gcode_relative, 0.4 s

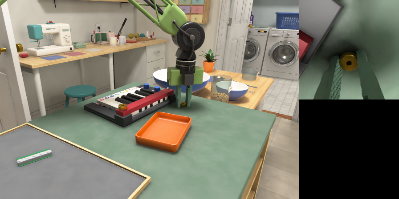R 978 175 840, 0 0 -100, 97 25 0, 23. Camera 910 -559 1158, -6 93 -37, 100 7 1

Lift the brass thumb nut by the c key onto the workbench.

G91 G1 X0.7 Y0.0 Z-0.4 A0.0 B0.2 C0.1 S35.5
